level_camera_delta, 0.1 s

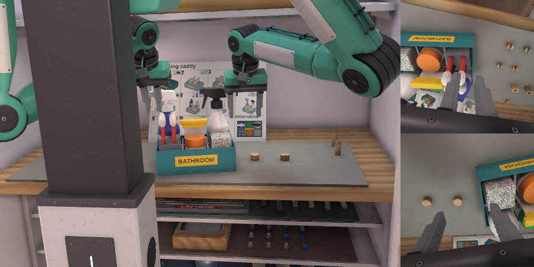R 109 304 1254, -1 96 26, -100 0 -2, 64. L -137 265 1215, 5 94 34, -99 0 13, 20. Base. Camera 1287, -1 28 96, 100 5 0

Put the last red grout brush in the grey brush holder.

R500500500 L465489489493534502500 B500500500
